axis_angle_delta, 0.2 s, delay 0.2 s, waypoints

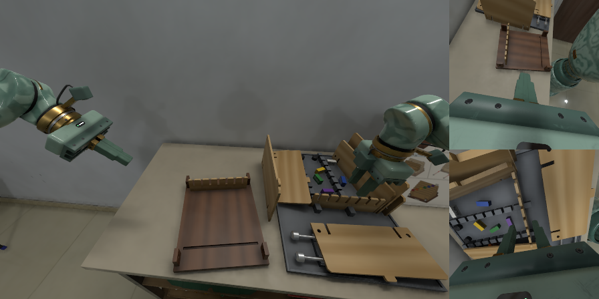R 484 -374 904, 0 0 -100, -99 10 0, 34. L 483 240 1005, -7 -70 -71, -100 9 0, 0. Base. Head 0 39. Camera 207 0 1260, 78 0 -63, 0 -100 0

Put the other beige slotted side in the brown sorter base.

right position: -0.1 -0.2 -3.8; rotation: -0.18 0.35 0.92 0.1
left position: 0.0 0.0 0.0
base: 0.0 0.0 0.0
